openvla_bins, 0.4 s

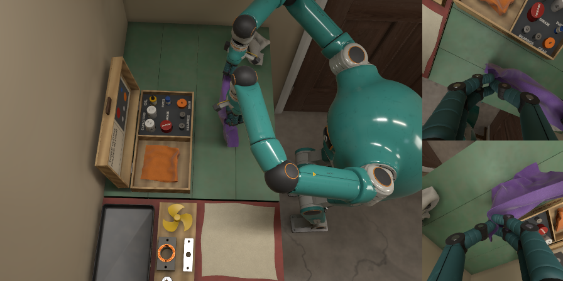R 74 -250 1420, -12 43 90, -42 79 -44, 0, tips 0 -4 141, 12 6 144, -12 5 144. L 67 -76 1335, -12 44 89, -40 -84 36, 0, tips 0 5 142, 12 -5 144, -12 -3 143. Base. Camera 2126, 4 -44 -90

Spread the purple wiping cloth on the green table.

114 135 92 126 124 142 0 128 128 128 128 128 128 128 128 128 113 135 92 129 119 132 0 128 128 128 128 128 128 128 128 128 128 128 128
